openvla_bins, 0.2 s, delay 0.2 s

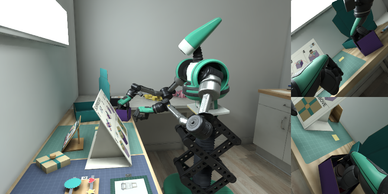R -168 126 1417, -11 96 25, -82 6 -57, 19, tips 15 23 124, 16 70 125, 6 45 63, -10 43 56, -22 42 51. L -57 153 1247, -52 83 22, 85 52 4, 0, tips 21 -44 80, 18 -47 124, 6 -44 74, -10 -40 66, -22 -38 60. Base. Camera 454, 2 -98 -20

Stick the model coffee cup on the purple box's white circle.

128 123 127 128 128 128 10 128 128 128 128 128 128 128 128 128 128 128 128 128 128 128 128 128 128 128 128 128 0 128 128 128 128 128 128 128 128 128 128 128 128 128 128 128 128 128 128
